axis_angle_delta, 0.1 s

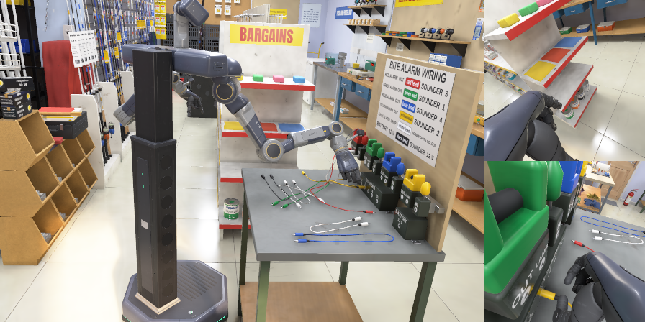R 428 -650 52, 31 -27 -91, -74 -67 -5, 9, tips 17 30 106, 18 64 108, 7 44 73, -10 41 62, -22 39 56. L 375 287 181, 4 -26 -97, -98 -17 0, 72, tips 15 12 123, 15 -106 124, 6 -44 74, -10 -40 66, -21 -39 59. Base. Camera -1055 -1277 661, 72 61 -33, 66 -75 5

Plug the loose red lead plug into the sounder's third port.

right position: -1.8 -0.1 3.6; rotation: -0.45 -0.15 -0.88 0.7; gripper: 0.9; thumb: -0.1 0.0 0.0; index: 0.0 0.0 0.0; middle: 0.0 0.0 0.1; ring: 0.0 0.0 0.2; little: 0.1 0.0 0.2
left position: 0.0 0.0 0.0; thumb: 0.0 0.0 0.0; index: 0.0 0.0 0.0; middle: 0.0 0.0 0.0; ring: 0.0 0.0 0.0; little: -0.1 0.0 0.0
base: 0.0 0.0 0.0
